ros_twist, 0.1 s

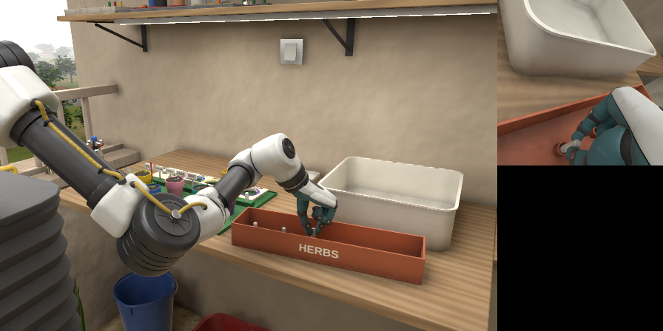R 445 -556 56, 1 1 -100, 67 -74 0, 0, tips 15 36 124, 16 56 125, 7 45 63, -10 42 56, -22 41 51. Base. Camera -349 -776 479, 85 41 -31, 43 -90 -1

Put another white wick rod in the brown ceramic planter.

twist: {linear: {x: 0.004, y: -0.001, z: -0.039}, angular: {x: 0.00, y: 0.00, z: 0.00}}
gripper: {position: 0.000}
thumb: {thumb_x: 0.000, thumb_y: 0.000, thumb_z: 0.000}
index: {index_x: 0.000, index_y: 0.000, index_z: 0.000}
middle: {middle_x: 0.000, middle_y: 0.000, middle_z: 0.000}
ring: {ring_x: 0.000, ring_y: 0.000, ring_z: 0.000}
little: {little_x: 0.000, little_y: 0.000, little_z: 0.000}
cmd_vel: {linear: {x: 0.000, y: 0.000}, angular: {z: 0.00}}
